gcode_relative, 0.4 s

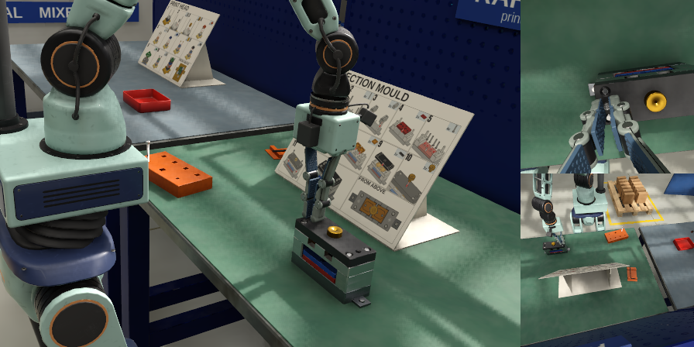R 363 -217 108, -1 1 -100, 13 -99 -1, 9. Base. Camera -236 -913 548, 52 76 -39, 84 -54 8

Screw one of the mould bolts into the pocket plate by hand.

G91 G1 X0.0 Y0.0 Z0.0 A-0.2 B0.4 C-46.3 S8.4
